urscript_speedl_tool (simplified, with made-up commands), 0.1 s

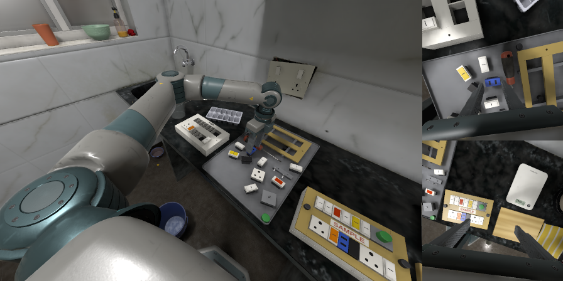R 530 295 31, 0 100 0, 84 0 -55, 128. L 195 486 439, 0 100 0, 77 0 64, 50. Base. Camera 1384, 0 71 71, 100 0 0

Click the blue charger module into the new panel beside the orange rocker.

right: speedl(in_tool([0.000, 0.000, 0.000, 0.00, 0.00, 0.00]), a=5)
right: rq_move(0)
left: speedl(in_tool([0.000, 0.002, 0.054, 0.01, 0.00, 0.04]), a=5)
left: rq_move(155)
set_base([0.000, 0.000, 0.00])
